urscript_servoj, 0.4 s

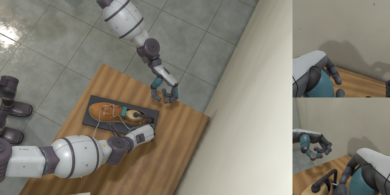R joints 136 28 -144 75 8 17 138, 912 -107 120, -9 44 -89, 93 36 9, 0, tips 25 46 133, 28 66 136, 9 56 79. L joints 121 25 -129 62 29 18 141, 980 32 111, -3 -82 -57, -100 3 0, 3, tips 24 -41 133, 27 -75 135, 8 -55 93. Torso joints 432. Base. Camera 935 -516 1613, -2 35 -94, 98 19 5
servoj([2.3751, 0.4826, -2.5085, 1.3158, 0.1328, 0.2934, 2.4162]) # right
rq_move(255) # right
set_thumb([0.025, 0.046, 0.133]) # right
set_index([0.028, 0.066, 0.136]) # right
set_middle([0.009, 0.056, 0.079]) # right
servoj([2.1147, 0.4390, -2.2550, 1.0847, 0.5145, 0.3070, 2.4611]) # left
rq_move(248) # left
set_thumb([0.024, -0.041, 0.133]) # left
set_index([0.027, -0.075, 0.135]) # left
set_middle([0.008, -0.055, 0.093]) # left
set_torso([0.432])
set_base([0.000, 0.000, 0.0000])

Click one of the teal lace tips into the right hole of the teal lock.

servoj([2.3649, 0.6205, -2.3463, 1.5197, -0.0945, 0.1096, 2.0442]) # right
set_thumb([0.025, 0.050, 0.131]) # right
set_index([0.029, 0.062, 0.133]) # right
set_middle([0.009, 0.055, 0.079]) # right
servoj([2.0407, 0.6354, -1.9959, 1.3880, 0.4518, 0.0149, 2.2262]) # left
set_base([0.000, 0.000, -0.0002])
